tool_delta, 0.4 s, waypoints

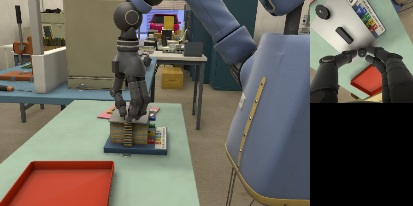R -71 257 752, 0 100 0, 68 0 -73, 24, tips 0 -24 175, 15 23 177, -15 23 177. Base. Camera 379, 1 29 96, 100 -3 0

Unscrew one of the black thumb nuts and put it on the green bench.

R500500504500500500499t500502500i500498500m500498500 B500500500
